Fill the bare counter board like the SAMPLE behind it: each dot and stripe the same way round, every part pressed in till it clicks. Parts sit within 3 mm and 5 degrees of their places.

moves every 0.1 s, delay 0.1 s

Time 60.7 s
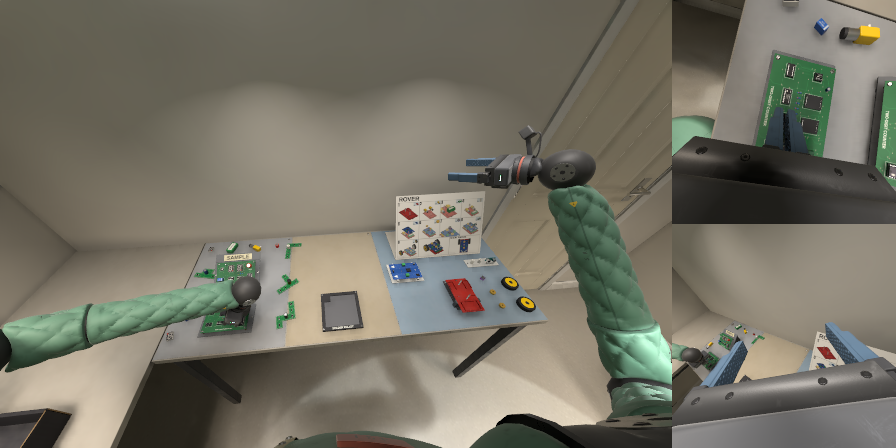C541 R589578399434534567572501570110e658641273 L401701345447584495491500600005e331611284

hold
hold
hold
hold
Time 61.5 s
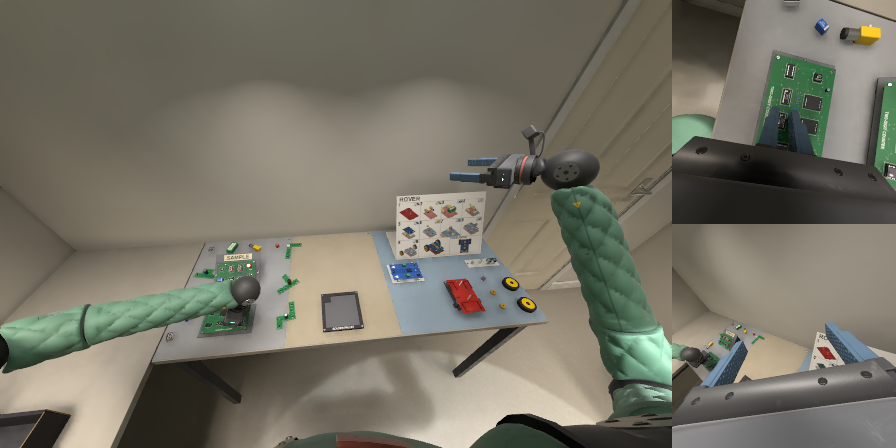C542 R589577398434534567572501570110e659641272 L402701344447585494490500599013e331611283

hold
L499498499
L498494499
L493488497500500501500
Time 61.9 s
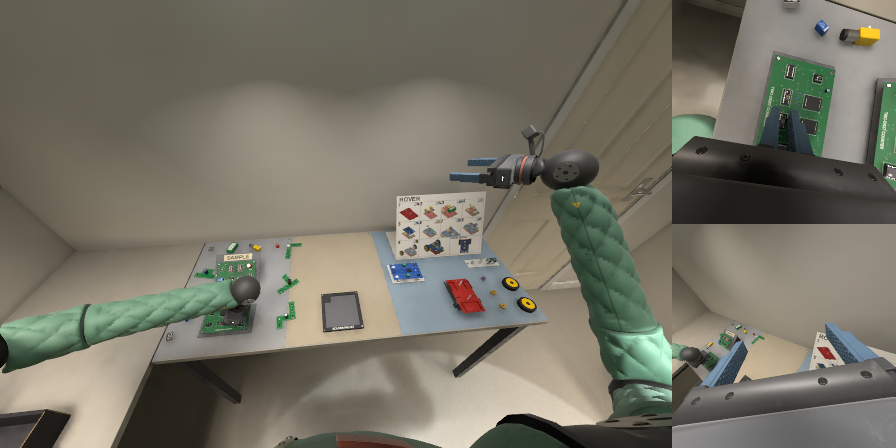C542 R589577398434534567572501570110e659641272 L401700344447585494490500599013e331610283

L485483495500498502500
L470483493500495504500e489485492
L458486490499492506535e486484487
L450491488499491506500e486485483
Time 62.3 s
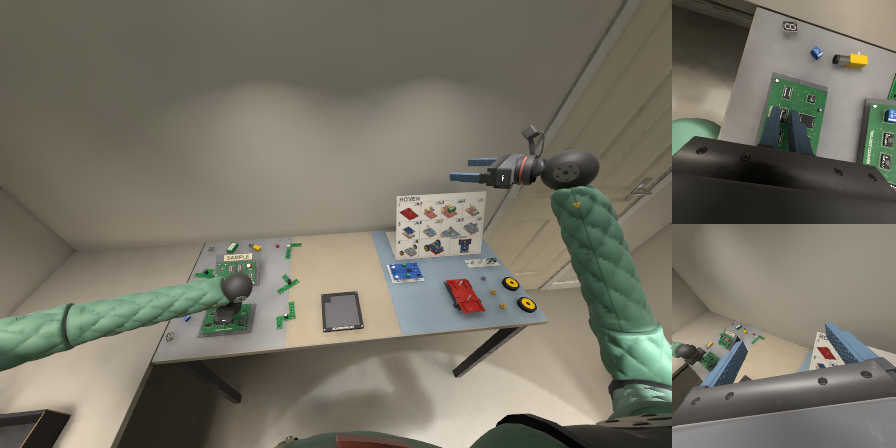C542 R589577398434534567572501570110e659641272 L388693341442581489482500598019e325604278

L449496488499490505500e486486481
L450499489500491502500e485483479
L452501489500491499500
L453503489501491497500
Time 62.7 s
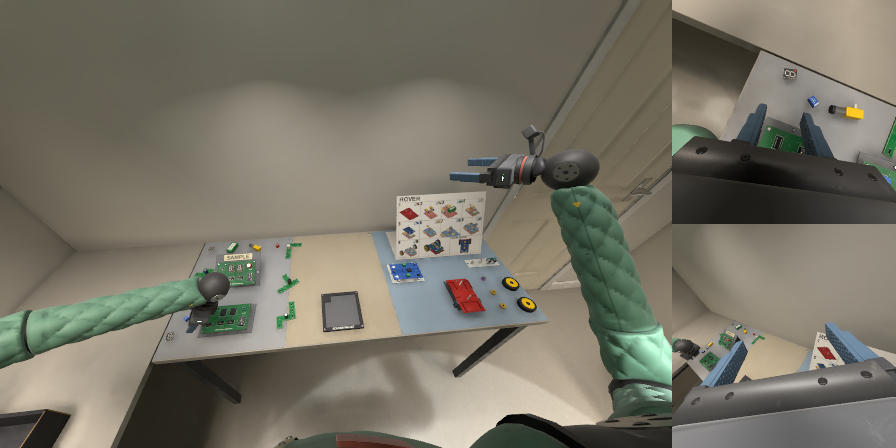C542 R589577398434534567572501570110e659641272 L370693338442580482471500596048e319597268

L458507490502492495500
L466511491502493494500
L475512494502495495500
L486511496502497497500
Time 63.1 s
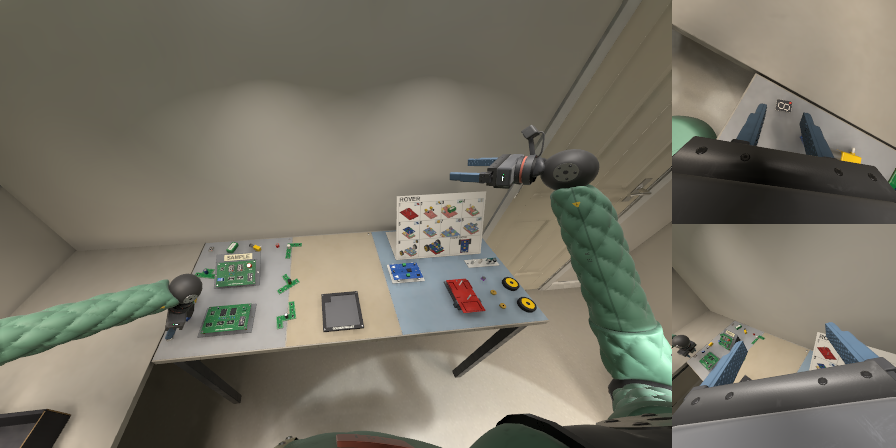C541 R589577398434534567572501570110e659641272 L355698335451584479460500592048e315592259

L492509497
L497505499
L500501500500500500500
hold
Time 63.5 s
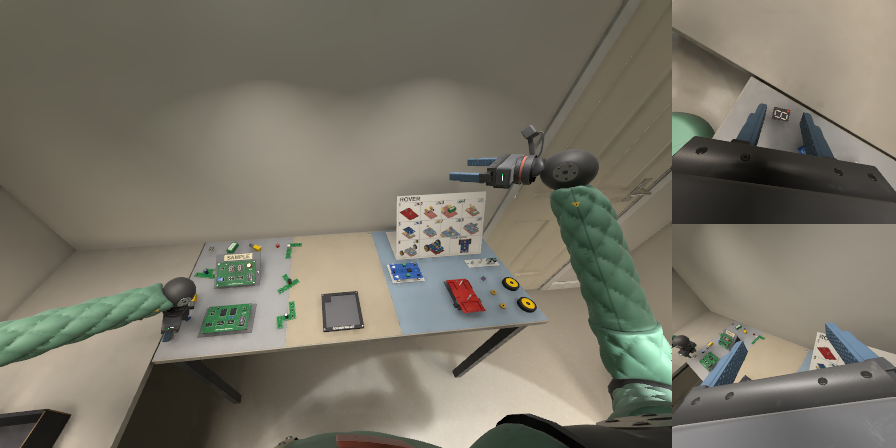C542 R589577398434534567572501570110e659641272 L354700334451585478460500591048e314592257

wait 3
L501499499
hold
hold
L501498499
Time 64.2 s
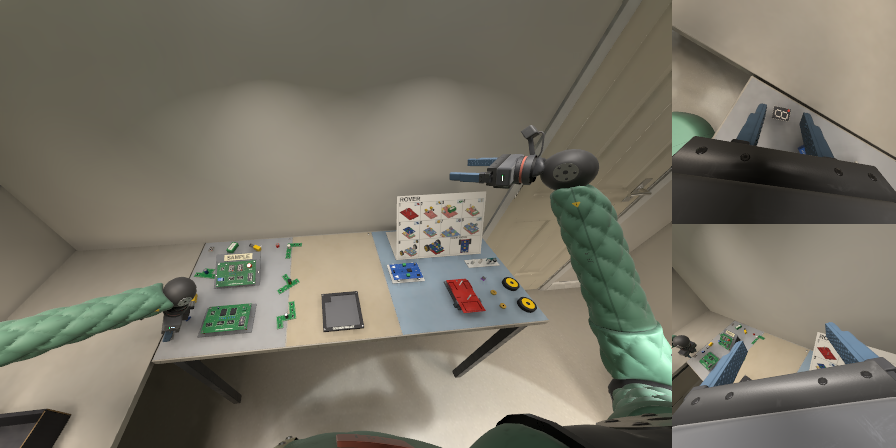C541 R589577398434534567572501570110e659641272 L354700334451585478460500591048e314592257

hold
hold
L496505497500500500494
L493511495
L494514495
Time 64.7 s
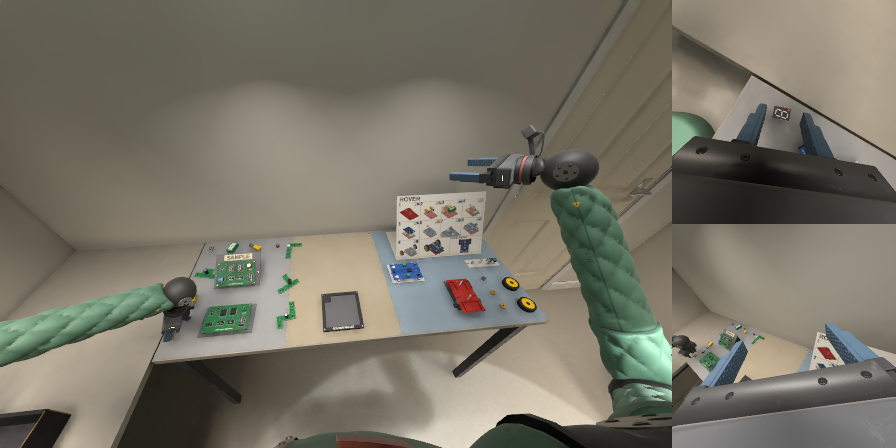C541 R589577398434534567572501570110e659641272 L353702334451585478460500591048e314593257

L498511497
L500507498
L500503499
hold
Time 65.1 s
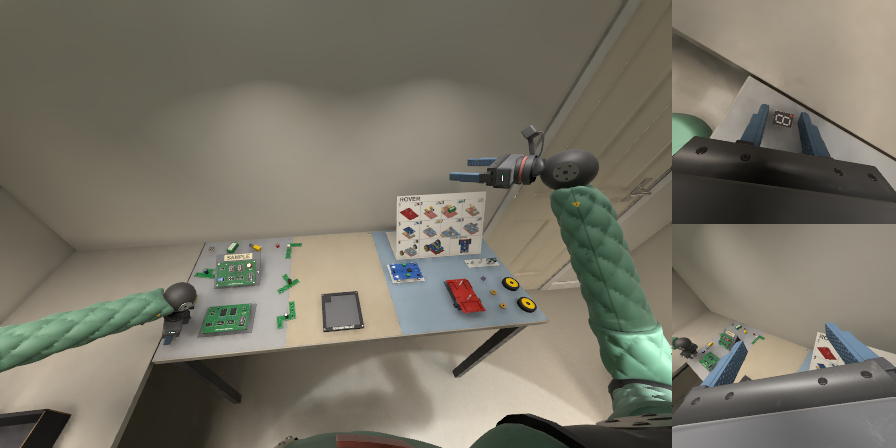C541 R589577398434534567572501570110e659641272 L352706333451585478460500592042e315594257

hold
L500498499500500500460
L500499499500500500460
L500499499500500500465
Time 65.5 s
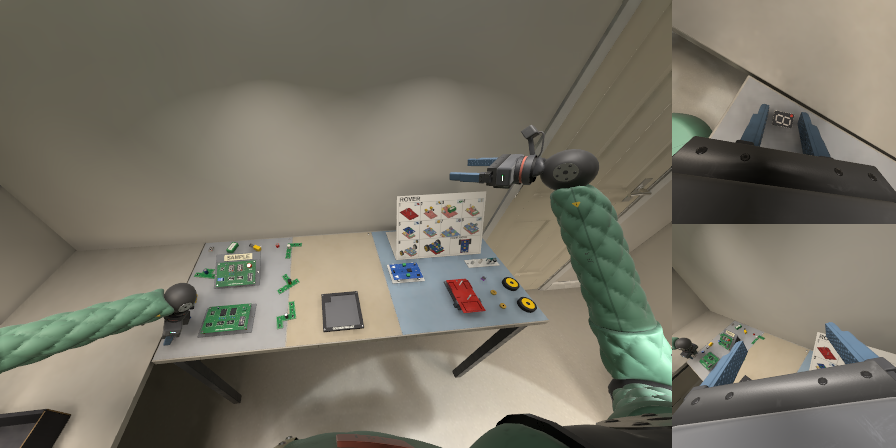C541 R589577398434534567572501570110e659641272 L352707333451585478460500592027e315594257

hold
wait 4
L505490501501502500500
L510481504501505499500
L512480506501511499500e499493504
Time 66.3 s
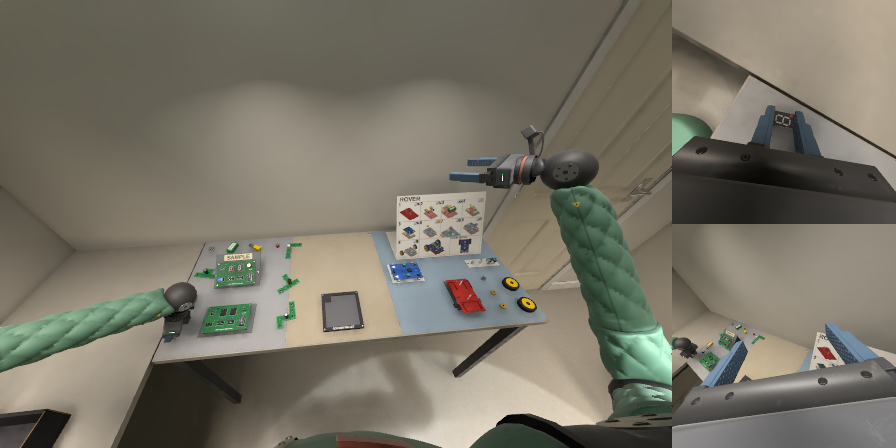C542 R589577398434534567572501570110e659641272 L354703334451585481463500593026e315593257

L511486505500516498500e499493504
L510489504500519498500
L509490504500520498500
L508492504501520498500
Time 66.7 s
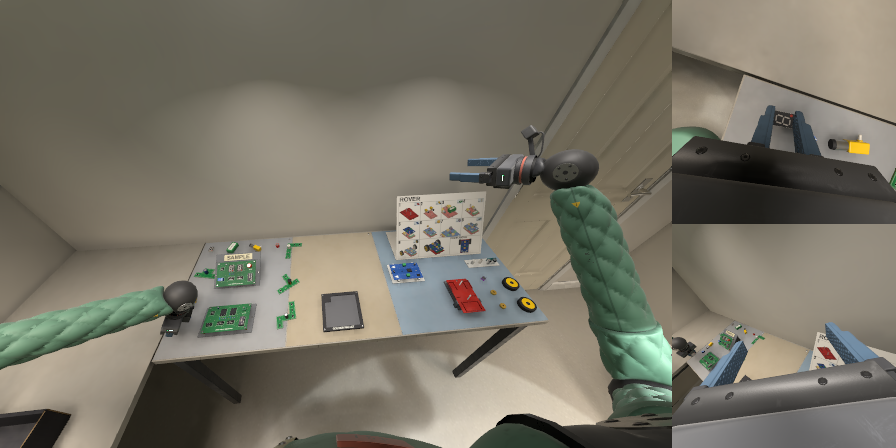C541 R589577398434534567572501570110e659641272 L358698336450587495491500600026e313589256

L508492504501520498500
L508492504500520498500
L509492505500520498500
L508493505500519498500
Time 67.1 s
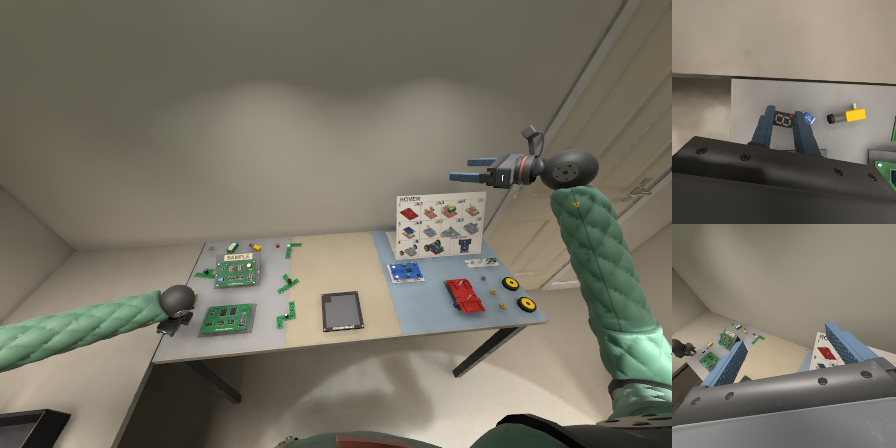C541 R589577398434534567572501570110e659641272 L361696339453588508516500599026e312587253

L509493504500519498500
L509493504500520498500
L510492504499520498500
L509492504499520499500e498492499
